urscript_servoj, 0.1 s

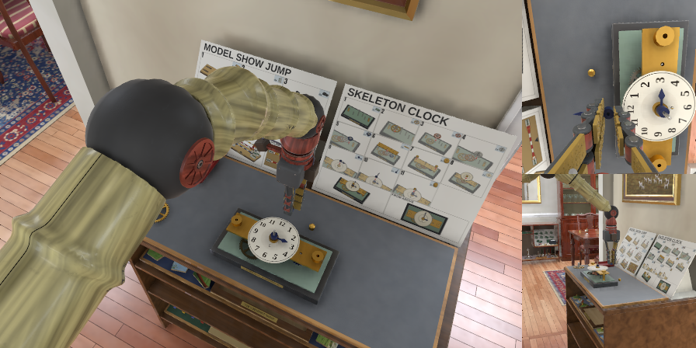R joints 5 36 27 67 0 50 86, 726 -58 123, 0 0 -100, -100 2 0, 13. Torso joints 259. Base. Camera 200 -225 895, 58 27 -77, 44 -90 1
servoj([0.0842, 0.6249, 0.4665, 1.1751, 0.0006, 0.8733, 1.5030])
rq_move(229)
set_torso([0.259])
set_base([0.000, 0.000, 0.0000])

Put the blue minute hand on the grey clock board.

servoj([0.0832, 0.7308, 0.4541, 1.0920, 0.0010, 0.8483, 1.5036])
rq_move(240)
